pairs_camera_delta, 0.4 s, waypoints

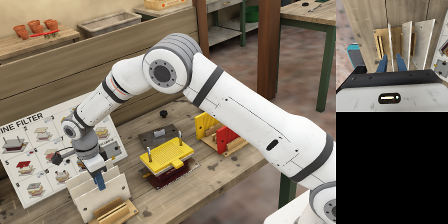R -215 222 932, 14 85 52, -56 -36 75, 25. Base. Camera 771, -14 -85 -52

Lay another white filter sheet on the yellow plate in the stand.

position x=+2 y=+12 z=+7 rotation rx=+0.0 ry=-0.1 rz=+0.1 | base forward=+0 left=+0 turn_left=+0.0
